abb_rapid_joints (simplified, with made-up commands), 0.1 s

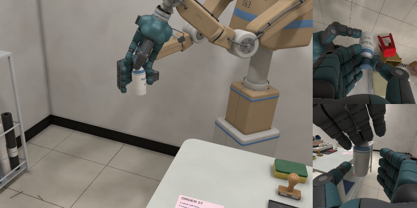R joints 35 2 45 102 -58 -14, 682 51 152, 42 91 0, 91 -42 -1, 77, tips 0 -53 181, 43 50 184, 14 50 184, -14 50 184, -43 50 184. L joints 50 2 80 13 -104 -99, 688 85 242, 34 -18 -92, 46 89 0, 20, tips 0 28 179, 43 -18 183, 14 -18 183, -14 -18 183, -43 -18 183. Torso joints 708. Camera 1120 1140 638, -39 -80 -45, -91 41 5
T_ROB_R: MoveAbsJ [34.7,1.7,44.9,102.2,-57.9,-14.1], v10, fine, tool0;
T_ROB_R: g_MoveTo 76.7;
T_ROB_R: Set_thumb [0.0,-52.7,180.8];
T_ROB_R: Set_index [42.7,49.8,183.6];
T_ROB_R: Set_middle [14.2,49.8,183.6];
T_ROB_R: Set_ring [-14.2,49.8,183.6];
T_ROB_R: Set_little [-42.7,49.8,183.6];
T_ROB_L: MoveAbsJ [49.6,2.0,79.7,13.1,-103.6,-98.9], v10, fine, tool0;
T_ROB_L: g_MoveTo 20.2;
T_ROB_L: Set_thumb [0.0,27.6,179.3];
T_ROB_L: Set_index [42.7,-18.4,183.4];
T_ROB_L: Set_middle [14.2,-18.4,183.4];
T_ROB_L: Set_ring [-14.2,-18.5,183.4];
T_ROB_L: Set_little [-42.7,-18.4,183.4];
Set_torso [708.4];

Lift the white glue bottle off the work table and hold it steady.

T_ROB_R: MoveAbsJ [34.8,1.7,44.8,102.2,-57.9,-14.1], v10, fine, tool0;
T_ROB_R: g_MoveTo 77.5;
T_ROB_R: Set_thumb [0.0,-53.1,180.8];
T_ROB_R: Set_index [42.7,50.3,183.6];
T_ROB_R: Set_middle [14.2,50.3,183.6];
T_ROB_R: Set_ring [-14.2,50.3,183.6];
T_ROB_R: Set_little [-42.7,50.3,183.6];
T_ROB_L: MoveAbsJ [49.5,0.7,80.2,12.5,-104.2,-100.0], v150, fine, tool0;
T_ROB_L: g_MoveTo 5.2;
T_ROB_L: Set_thumb [0.0,4.4,170.5];
T_ROB_L: Set_index [42.7,-8.3,179.7];
T_ROB_L: Set_middle [14.2,-5.5,178.4];
T_ROB_L: Set_ring [-14.2,-5.6,178.4];
T_ROB_L: Set_little [-42.7,-8.3,179.7];
